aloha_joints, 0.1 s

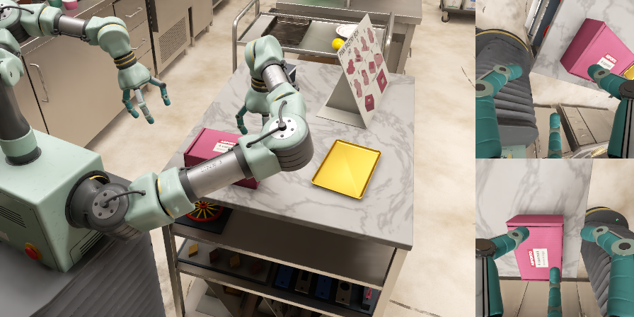R joints 121 51 -103 93 -113 121 21, 497 -322 199, 4 1 -100, -93 37 -4, 79, tips 0 -48 147, 41 24 147, -41 24 147. L joints 127 26 -109 106 -75 72 29, 444 15 201, 5 -34 -94, 93 -34 17, 100, tips 0 58 147, 50 -29 147, -51 -29 147. Torso joints 248. Base. Camera -371 -708 867, 69 37 -62, 47 -88 0
[2.221, 0.453, -1.896, 1.850, -1.302, 1.258, 0.509, 0.70, 0.000, 0.058, 0.147, 0.050, -0.029, 0.147, -0.051, -0.029, 0.147, 2.108, 0.891, -1.794, 1.620, -1.979, 2.119, 0.375, 0.56, 0.000, -0.048, 0.147, 0.041, 0.024, 0.147, -0.041, 0.024, 0.147, 0.248, 0.000, 0.000, 0.000]

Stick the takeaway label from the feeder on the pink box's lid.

[2.220, 0.452, -1.897, 1.846, -1.301, 1.262, 0.504, 0.70, 0.000, 0.058, 0.147, 0.050, -0.029, 0.146, -0.050, -0.029, 0.146, 2.156, 0.973, -1.830, 1.657, -1.998, 2.152, 0.309, 0.56, 0.000, -0.048, 0.147, 0.042, 0.024, 0.147, -0.041, 0.024, 0.147, 0.248, 0.000, 0.000, 0.000]
